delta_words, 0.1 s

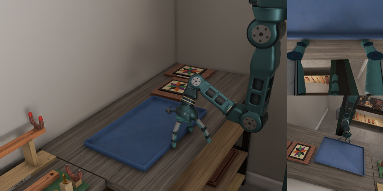R 166 760 1146, 15 98 -11, 91 -9 41, 148, tips 0 -84 152, 73 42 153, -73 42 152. Base. Camera 791, -2 43 90, 100 5 0

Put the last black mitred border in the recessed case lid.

R left 7 down 2 away 3 tipaway 0t500500501i500500500m500500500 B500500500
